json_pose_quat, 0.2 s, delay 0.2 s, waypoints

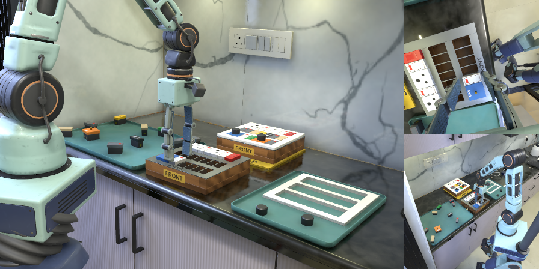R 294 -239 76, -1 0 -100, -88 47 1, 56. Base. Camera -719 -489 421, 94 18 -28, 19 -98 3
{"arm": {"position": [0.294, -0.239, 0.076], "rotation": [0.004, 0.517, -0.856, -0.004], "gripper": 0.056}, "base": [0.000, 0.000, 0.000]}

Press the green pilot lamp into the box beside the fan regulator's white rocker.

{"arm": {"position": [0.355, -0.216, 0.119], "rotation": [0.003, 0.413, -0.911, -0.003]}}
